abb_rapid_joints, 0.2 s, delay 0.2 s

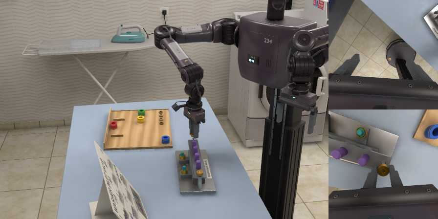R joints 89 40 -109 115 -72 -9 0, 387 -140 970, -1 0 -100, -29 -96 0, 27. L joints -11 129 15 119 -69 33 135, 401 346 1197, 0 0 -100, 0 -100 0, 110. Torso joints 855. Base. Camera 1603 1032 1861, -60 -68 -42, -74 67 -2
T_ROB_R: MoveAbsJ [88.8,39.8,-109.1,114.5,-72.3,-8.8,0.4], vmax, fine, tool0;
T_ROB_R: g_MoveTo 26.8;
T_ROB_L: MoveAbsJ [-11.3,129.4,15.4,119.2,-69.4,33.3,134.9], vmax, fine, tool0;
T_ROB_L: g_MoveTo 110.0;
Set_torso [854.7];
Set_base [0.0,0.0,0.0];

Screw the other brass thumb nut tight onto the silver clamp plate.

T_ROB_R: MoveAbsJ [91.6,39.2,-112.4,115.0,-69.9,-7.7,-39.5], vmax, fine, tool0;
T_ROB_R: g_MoveTo 15.7;
Set_base [-0.1,0.1,0.0];
